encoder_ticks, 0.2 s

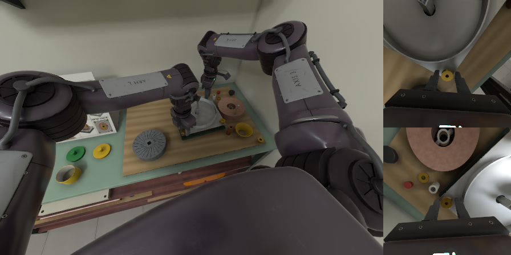R joints 105 32 -133 54 -69 30 71, 618 -373 938, 0 0 -100, -67 75 0, 38. L joints 102 -17 -109 68 -73 18 -76, 445 -147 936, 0 0 -100, -95 -32 0, 38. Torso joints 739. Base. Head -25 54. Camera 123 -34 1439, 52 -25 -82, -43 -90 0
3245,2414,537,2660,1268,2391,2854,38,3203,1860,809,2819,1214,2256,1179,38,739,0,0,2048,1760,2668

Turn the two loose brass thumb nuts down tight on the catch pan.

3245,2412,532,2659,1272,2396,2555,38,3201,1858,810,2814,1211,2256,1473,38,739,0,0,2048,1761,2668
